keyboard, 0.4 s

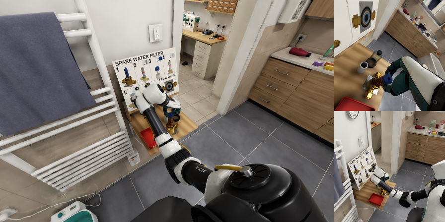R 28 528 529, -1 100 0, 84 0 55, 28, tips 14 23 125, 24 64 126, 6 67 125, -10 41 66, -21 39 59. Base. Head -35 43. Camera 684, 1 69 72, 100 -1 0

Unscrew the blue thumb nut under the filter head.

> s1 q30 x18 thumb 1 14 -2 index -1 -3 -2 middle 0 -1 -2 ring 0 0 -3 little 1 0 -3
